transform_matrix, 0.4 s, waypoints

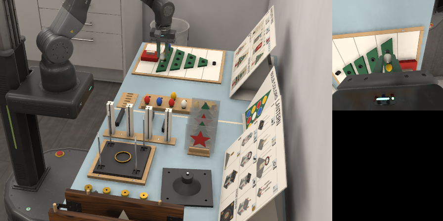R 452 265 77, -1 0 -100, -100 0 1, 23. Base. Camera 760 -1529 1041, -13 81 -57, 98 17 2
matrix: -0.004 -1.000 -0.007 0.452 -1.000 0.004 0.000 0.265 0.000 0.007 -1.000 0.077; gripper: 0.023
base: 0.000 0.000 0.000

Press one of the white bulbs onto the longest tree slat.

matrix: -0.004 -1.000 -0.009 0.453 -1.000 0.003 0.008 0.266 -0.008 0.009 -1.000 0.052; gripper: 0.000
